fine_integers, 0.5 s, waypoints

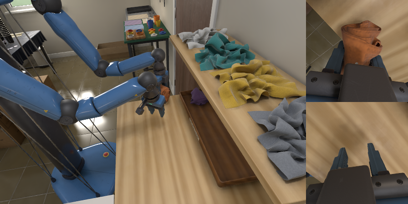R 561 51 104, 8 25 -97, 95 -31 0, 44. L 553 262 72, 4 -3 -100, -50 -86 0, 49. Base. Camera 681 -524 668, -18 74 -65, 98 17 -8
56125,5054,10387,-23976,-17454,-3150,4374,55334,26230,7159,30165,-8117,703,4863,0,0,0

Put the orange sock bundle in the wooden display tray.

56141,5033,10409,-23974,-17451,-3151,4374,55342,26205,7172,30189,-8100,709,4852,1143,-1561,444
